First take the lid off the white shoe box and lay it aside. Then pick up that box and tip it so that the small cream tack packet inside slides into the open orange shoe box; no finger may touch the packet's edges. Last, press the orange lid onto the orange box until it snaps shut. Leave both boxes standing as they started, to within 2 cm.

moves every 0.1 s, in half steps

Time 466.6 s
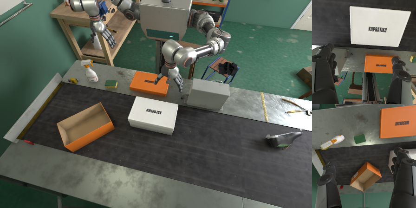C556 R412654474500600500597500476126t500425645i523574647m500574647r477574647e384582552 L518668395500600500403500524126t500576645i523426647m500426647r477426647e586628439

hold
B500504503
B500515510
B500530519
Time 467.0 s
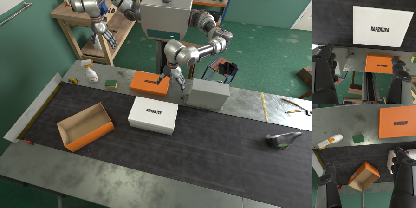C556 R416655472501600499598499478126t500425645i523574647m500574647r477574647e387582550 L523668395501600500402501522126t500576645i523426647m500426647r477426647e590628439

B500544527
B501554534
B503558537
B504557537
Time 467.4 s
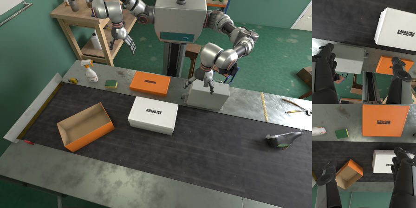C556 R451654455500600500599500489126t500425645i523574647m500574647r477574647e410582532 L566668390500600500401500511126t500576645i523426647m500426647r477426647e623628441

B505552533
B506543528
B505531520
B503517511
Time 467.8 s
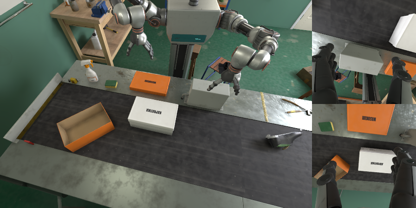C556 R477654444499600500600501496126t500425645i523574647m500574647r477574647e432582516 L596668388499600500400499504126t500576645i523426647m500426647r477426647e651628444

hold
hold
hold
hold
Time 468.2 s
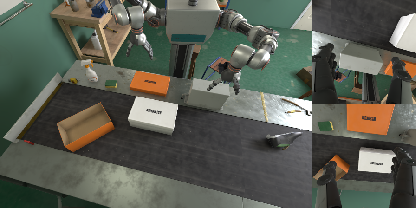C556 R474655445500600499600500496126t500425645i523574647m500574647r477574647e433582515 L594668388500600500400500504126t500576645i523426647m500426647r477426647e653628444

hold
hold
hold
hold
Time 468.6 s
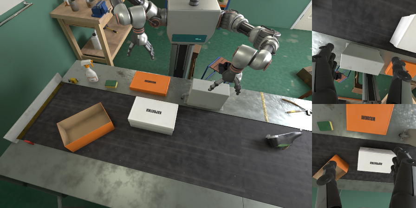C556 R476654444500600500600500496126t500425645i523574647m500574647r477574647e433582515 L595668388500600500400500504126t500576645i523426647m500426647r477426647e653628444

hold
hold
hold
R498500500498496500500
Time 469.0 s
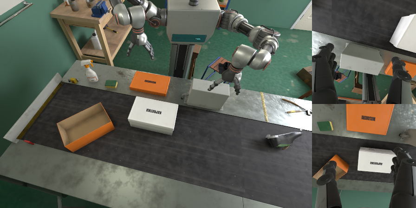C556 R476654444500600499600500497126t500425645i523574647m500574647r477574647e433582515 L595668388500600500400500504126t500576645i523426647m500426647r477426647e653628444

R490502501498488499500
R480506501496480499500
R473508501494474500500e480516518
R471510499492466500500e475520523
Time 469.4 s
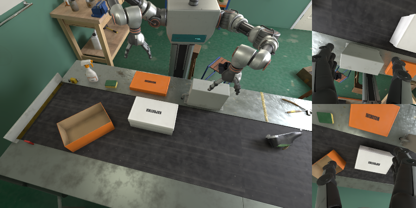C556 R471656444501600495599500513126t500425645i523574647m500574647r477574647e430585518 L595668388500600500400500504126t500576645i523426647m500426647r477426647e653628444

R467514500488458501500e470530526
R463518501488452501500e462538530
R461520502486444502500e460546531
R458524498483438504500e458552531
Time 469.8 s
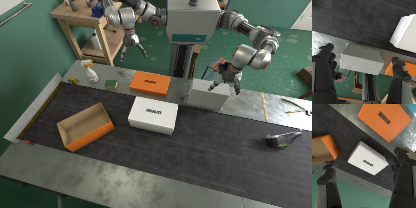C556 R463660444504599486586504550126t500425645i523574647m500574647r477574647e422594524 L595668388500600500400500504126t500576645i523426647m500426647r477426647e653628444

R460530498481434507500e458560531
R466534496480428509500e460566531
R472536495479424514500
R477536491477422516500
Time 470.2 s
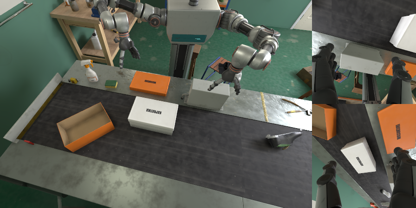C556 R457666443507597475553518583126t500425645i523574647m500574647r477574647e413608530 L595668388500600500400500504126t500576645i523426647m500426647r477426647e653628444

R482538488473420517500
R490540486472420520500e473586517
R499540482471420524500
R507538480470422526500
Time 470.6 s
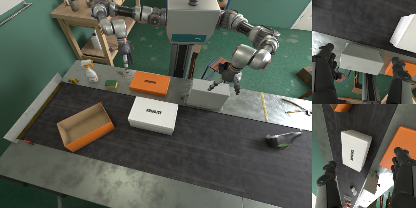C556 R455675439513590459486542589126t500425645i523574647m500574647r477574647e406627534 L595668388500600500400500504126t500576645i523426647m500426647r477426647e653628444

R515534478468424529500
R520530474469428531500
R524526473469432531500e498576490
R529522474469436531500e501586487
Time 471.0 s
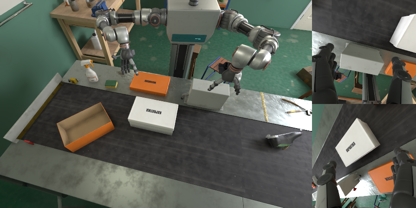C556 R460682433519583447434551556126t500425645i523574647m500574647r477574647e405646533 L595668388500600500400500504126t500576645i523426647m500426647r477426647e653628444

R532516473468442529500e505574486
R533514475470448528500e508560483
R531510478474454527500e508558483
R528506480477462522500e510550483
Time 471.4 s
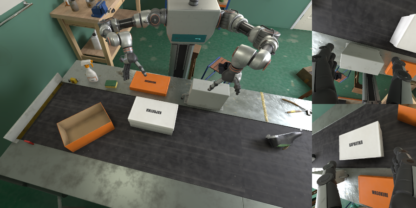C556 R467684428524575438410542515126t500425645i523574647m500574647r477574647e406661530 L595668388500600500400500504126t500576645i523426647m500426647r477426647e653628444

R525502483480470519500e509538485
R521502486484476517500e507528488
R516500490488484511500e506520490
R509500494493490506500e503512495
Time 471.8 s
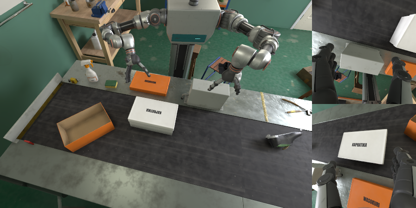C556 R471684425526571434405532497126t500425645i523574647m500574647r477574647e408667527 L595668388500600500400500504126t500576645i523426647m500426647r477426647e653628444

R504500499
hold
R500500500
hold
Rt500501500i500499500m500499500r500499500 L498502500
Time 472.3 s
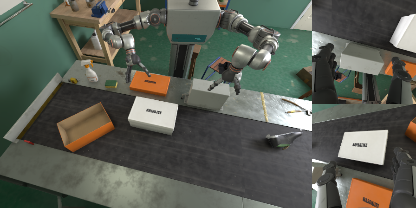C556 R471684425527570434405532495126t500425645i523574647m500574647r477574647e408668527 L595668388500600500400500504126t500576645i523426647m500426647r477426647e653628444

R500510500t500503502i500498501m500498501r500498501 L482512503501502506500t500499500i500501500m500501500r500501500
R500524500t500501500i500499500m500499500r500499500 L458526505502504514500t500498500i500502500m500502500r500502500
R500536500498500500500t500503501i500499500m500499500r500499500 L437538506502506522500t500497502i500502501m500502501r500502501
R500542500t500509502i500496501m500496501r500496501 L423546507503508526500t500499500i500501500m500501500r500501500
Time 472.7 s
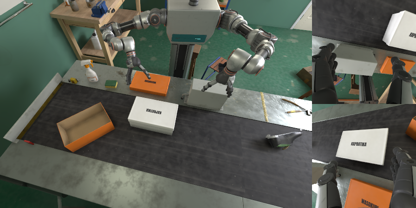C556 R471690425527570434405532495126t500427646i523572647m500572647r477572647e408669528 L584674389488599502401488507126t500574646i523428647m500428647r477428647e652633443

R500546500t500502499i500498499m500498499r500498499 L416550509503510528500t500497501i500501500m500501500r500501500
R498548500t500504502i500497501m500497501r500497501 L414554510504510530500t500490502i500505501m500505501r500505501
R498548500t500496498i500501499m500501499r500501499 L412556510502510532500t500499499i500502500m500502500r500502500
R500548500t500500499i500499500m500499500r500499500 L414556510502508532500t500496501i500503501m500503501r500503501
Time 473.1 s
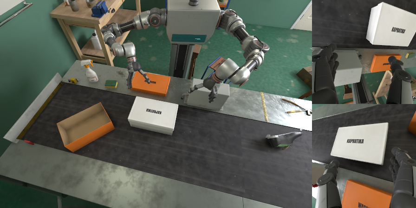C556 R471700425527570434405532495122t500430647i523570647m500570647r477570647e409672531 L565686391467594505407466514120t500569646i523431647m500431647r477431647e647645441

R502548500t500509502i500495501m500495501r500495501 L414554510500508531500t500504498i500499499m500499499r500499499
R500548500t500500499i500498500m500498500r500498500 L414556510500508531500t500499500i500501500m500501500r500501500
R500548500t500502498i500497499m500497499r500497499 L414554510500508531500t500490502i500505501m500505501r500505501
R500546500t500500499i500501500m500501500r500501500 L416552509500506531500t500498499i500502499m500502499r500502499
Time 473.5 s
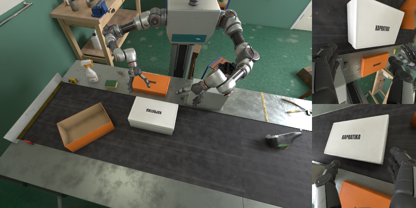C556 R471711425527570434405532495115t500433646i523566647m500566647r477566647e410676532 L546697394447584509418446519115t500566647i523433648m500433648r477433648e641659441

R500540500t500497498i500501499m500501499r500501499 L425546507499506527500t500498500i500501500m500501500r500501500
R500534502t500501500i500501500m500501500r500501500 L439540505498504523500t500505498i500498499m500498499r500498499
R500520502t500510502i500493501m500493501r500493501 L464524503498502515500t500499500i500501500m500501500r500501500
Rt500501500i500500499m500500499r500500499 L488510503t500488502i500507501m500507501r500507501
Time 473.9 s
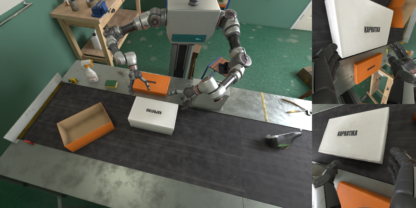C556 R471717425527570434405532495111t500436646i523564647m500564647r477564647e411679534 L534704394436576510427436522115t500567646i523434647m500434647r477434647e635669442

Rt500502500i500499500m500499500r500499500 Lt500499500i500499500m500499500r500499500
Rt500511501i500495501m500495501r500495501 Lt500503498i500499499m500499499r500499499
R500502498t500498499i500499500m500499500r500499500 L500502500
R501520496t500507501i500495501m500495501r500495501 L496520499t500504498
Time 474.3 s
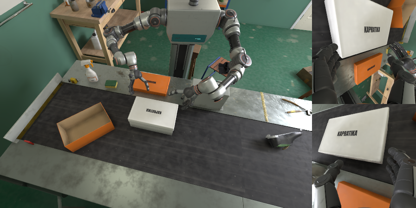C556 R471717425527570434405532495104t500440646i523562648m500562648r477562648e411680533 L535705395436576509427436522114t500567645i523434647m500434647r477434647e635669443

R502542493t500494498i500502499m500502499r500502499 L494542500
R502560493 L494560501t500501500
R504568491 L494570501
R506572490e525550502 L492572502
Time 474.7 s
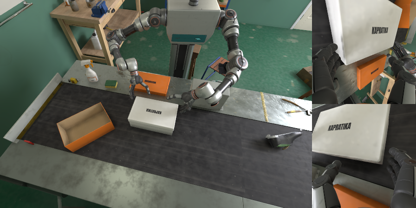C556 R472729423527570434405532495110t500436645i523563647m500563647r477563647e414687534 L533716395436576509427436522116t500568645i523434646m500434646r477434646e633675444

R504572491e527548501 L490572502
R504568493 L492566502
R504558493 L494558501
R505540486 L492540502
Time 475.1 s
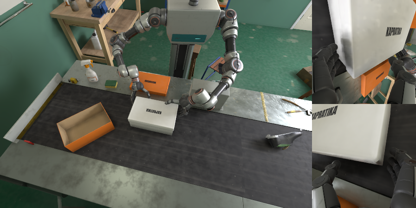C556 R473743421527570434405532495111t500435645i523564647m500564647r477564647e419696534 L532731395436576510427436522116t500568645i523434646m500434646r477434646e629682447

R506524482 L490522502
R503510481 L490512502
R504504484 L492506502
R508502490 L490502502
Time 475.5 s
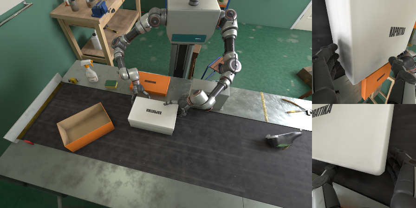C556 R474747417527570434405532495111t500435645i523564647m500564647r477564647e422700531 L529734396436576509427436522116t500568645i523434646m500434646r477434646e627683447

R513500493 L486500503
R513500495 L484500504
R514500497t500499500i500501500m500501500r500501500 L486500503
R512498497505498497500 L488500503502500500500r500501501
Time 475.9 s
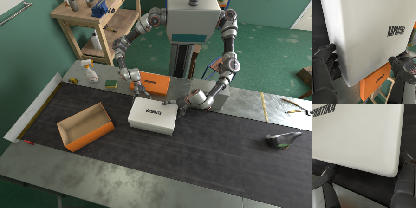C556 R476746416526570434405531495115t500435645i523567646m500568646r477568646e424701529 L527734396437577509426436522119t500568645i523431645m500431645r477431645e625683447

R508496498509498494500t500498501 Li500503501m500503501r500503501
R503496497510496491500t500498500 Li500504502m500504502r500504502
R503494497510494489500t500497500 Li500505502m500505502r500505502
R504494499512496489500i500496502 Li500506502m500506502r500506502
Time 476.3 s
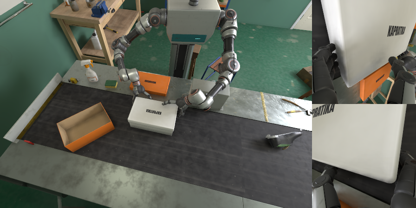C556 R476745416532573440407536495119t500433645i523569645m500569645r477569646e423700527 L527734396437577509425437522119t500568645i523431646m500431646r477431646e624683447

R503492497512496489500t500497500m500495502r500495502 Li500506502m500506502
R503496497508496492500i500494502r500494502 Li500507502m500507502r500507502
Rm500493502r500493502
Ri500495502m500494502r500494502 Li500507502m500507502r500507502
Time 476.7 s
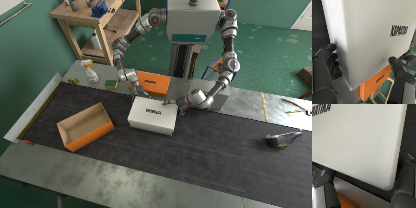C556 R476745416535575444408540496121t500431645i523569646m500570646r477570646e423700525 L527734396438578509425437522118t500568645i523432646m500432646r477432646e624682447

Rt500504501 Li500507502m500507502r500507502
Rt500507502i500494502m500494502r500494502 Lt500502500i500505502m500505502r500505502
R500500502t500505502i500495502m500495502r500495502 L498500500i500504502m500504502r500504502
R493500506500500498500t500501500i500497501m500497501r500497501 L504500499t500502500i500503502m500503502
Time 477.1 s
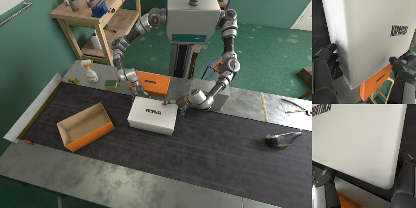C556 R476745416535575444408540496118t500433646i523570646m500570646r477570646e423699525 L527734396437577509425437522119t500569645i523433647m500433647r477433647e624682447

R489496515t500496499i500499501m500499501r500499501 L512498499i500503502r500503501
R487488522i500501500m500501500 L516496498
R490464517r500501500 L514490498i500498499m500498499r500498499
R496440507 L506484500i500496499m500496499r500496499
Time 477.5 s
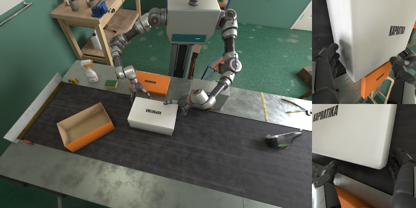C556 R474739420535575444409540496121t500430645i523569647m500569647r477569647e419695528 L530732396436577510426436522118t500571645i523434648m500434648r477435648e627683447

R500428498502500500500 L500478498498500499500i500496498
R497424488504500501500t500501500i500499500m500499500r500499500 L499476494495498497500t500499500i500498499m500498499r500498499
R493446471509502502500 L495480489485496491500i500500499m500500499
R491476455515504502500m500498500 L489488482478496485500t500498500r500501499
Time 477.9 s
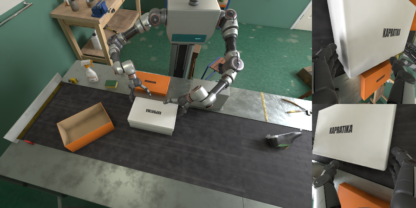C556 R473726415534578447408539499120t500431645i523568647m500568647r477568647e417690523 L529728394440580502423441525119t500570645i523432647m500432647r477432647e628679445

R488494445517504504500t500503500i500499500r500499500 L486492479475496482500t500499500i500501500m500501500r500501500
R488500443519504503500t500501500 L486494477472494480500t500499500i500501500m500501500r500501500
R489502449517504504500t500502500i500499500m500499500r500499500 L487492481472494480500
R491500455516502504500t500499500 L488492485475496484500
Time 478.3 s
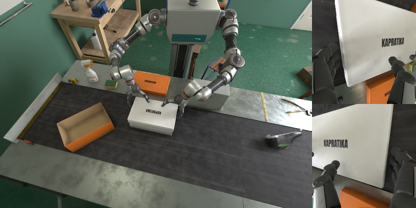C556 R470726404531585457407537506116t500433645i523567647m500566647r477567647e423692507 L526727389452586484415459532117t500568645i523433647m500433647r477433646e625671443

R500500467511502503500 L487496489482498488500
R509500479507502502500t500499500 L483498496492498494500
R514500488 L482498501497498497500
R513498495 L486500503
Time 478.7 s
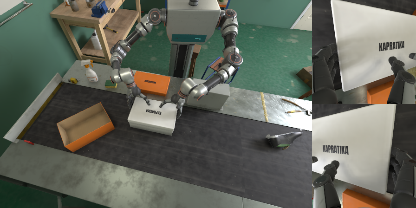C556 R471726400529587461407535509118t500431645i523568647m500567646r477568646e427692499 L523726388457587478412465533118t500568645i523432646m500432646r477432646e621667442

R510492498r500499500 L490492502i500501500
R508482498i500498500 L494480501r500502501
R506474499r500496501 L497474503i500504501m500504501r500503501
R504472501i500496501m500496501r500495501 L497472503r500504501
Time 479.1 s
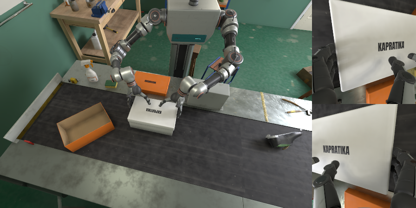C556 R472722400529587461407535509120t500432645i523569646m500569646r477570646e427691498 L523722388457587477412465533120t500568645i523430646m500430646r477430646e620665442

R504468501i500495501m500495502e500496494 L496468501i500505501m500505501r500505501
R504462499r500494502e500494492 L497462503i500506502m500506502r500506502
R504456499i500495502m500494502e499488488 L495456503i500506502
R504452499i500495502r500493502e497486488 L494452501i500507502m500506502r500506502
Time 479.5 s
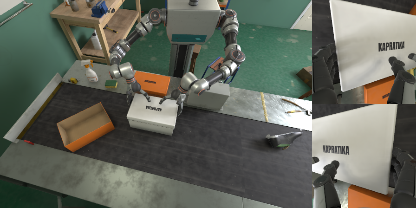C556 R472714400528588461407535509120t500432645i523569646m500569646r477569646e426689496 L523714388457588477412466533119t500568645i523431646m500431646r477431646e621661441

R504466501i500494502m500494502 L495464503m500507502
R504486501m500493502r500492502 Li500507502r500507501
Ri500493502 Li500507502
Rm500492502r500492502 Li500508502m500507501
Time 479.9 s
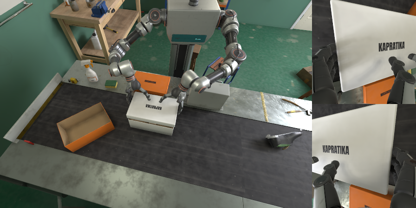C556 R472711400528588461407534509119t500431645i523568646m500568646r477569646e426688495 L523711388457588477412466533118t500568645i523432646m500432646r477432646e621659440

Rr500491502 Lm500507501r500507502
Ri500493502 Lm500508501
R521498495i500492502m500492502r500491502 L510500499i500508502
R548498488r500491502 L537500493m500508502r500507502
R578500482m500492502r500491502 L564500486i500508502
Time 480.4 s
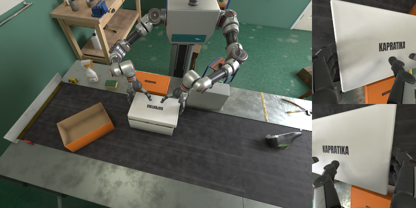C556 R475711399528588461407534509118t500431645i523567647m500567646r477567646e428688493 L527711387458588477412466533117t500568645i523433646m500433646r477433646e625659440

R602500478i500493501r500491502 L586500482r500507502
R611500476m500492501 L598500479i500508502
R615500475i500493501r500491502e566518442 L602500478
R615500475r500491502e570518443 L602498478
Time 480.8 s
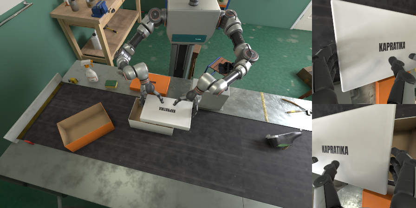C556 R497711394528588461406534510117t500432645i523566646m500566646r477567646e439691481 L549711382458588477412466532117t500568645i523433646m500433646r477433646e642660441

R615500475m500492502r500491502e572512442 L600498479i500509502m500508502
R617498472e574508444 L601500476m500508503
R617498474e577504447 L601500476
R617500474e580500451 L602500478r500508502
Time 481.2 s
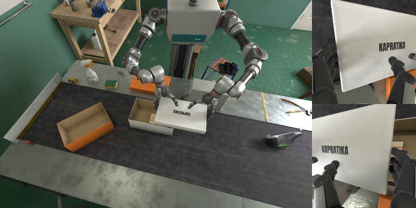C556 R520711388528588461406534510117t500432645i523566646m500566646r477566646e454692469 L572711376458588477412466533117t500568645i523433646m500433647r477433646e658661445

R617500474e583498454 L602500478
R617504474i500494502e587498459 L601504476
R615510475498500499500m500493502e588498465 L599510477
R611522476 L595524478
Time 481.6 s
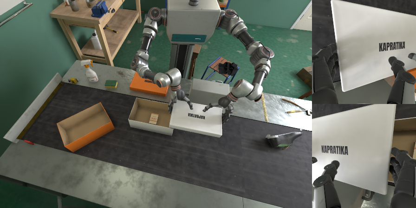C556 R540712383528588461406534510117t500432645i523566646m500566646r477566646e472691460 L592711371458588477412466533117t500568645i523433646m500433647r477433647e669662450

R608538477 L590540481
R594560480 L578560482
R577580485 L561580487
R559590489r500491503 L545592489m500508501r500507502
